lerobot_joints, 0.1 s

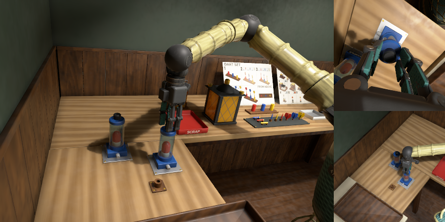R joints 125 39 59 108 -66 -76 -158, 704 -143 181, 0 0 -100, -60 80 0, 39. Torso joints 518. Camera 683 576 550, 4 -91 -41, -99 -10 11
{"j1.pos": 124.8, "j2.pos": 39.2, "j3.pos": 59.5, "j4.pos": 107.6, "j5.pos": -66.4, "j6.pos": -76.2, "j7.pos": -158.5, "grip.pos": 35, "t1.pos": 518.1}

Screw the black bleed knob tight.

{"j1.pos": 124.2, "j2.pos": 39.5, "j3.pos": 60.2, "j4.pos": 107.7, "j5.pos": -66.8, "j6.pos": -76.6, "j7.pos": -167.2, "grip.pos": 35, "t1.pos": 518.1}
